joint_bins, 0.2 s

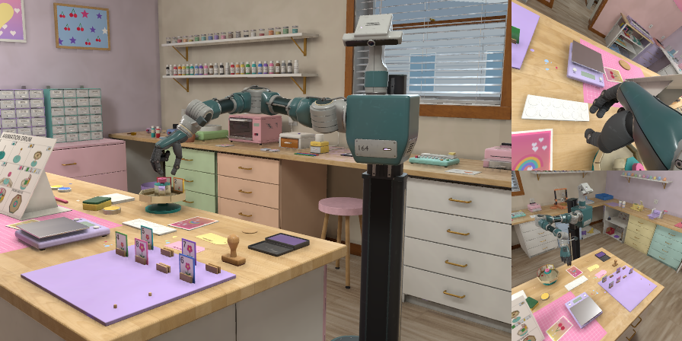R joints 68 112 -74 107 68 -51 49, 381 -596 174, 8 -2 -100, 75 -65 8, 26, tips 15 26 124, 24 67 126, 7 67 125, -10 41 66, -22 39 59. Torso joints 629. Base. Camera 1744 473 459, -87 -47 -16, -48 88 0

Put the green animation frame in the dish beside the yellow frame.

125 95 143 110 126 113 120 71 128 128 128 128 128 128 128 128 128 128 128 128 128 128 128 128 128 128 128
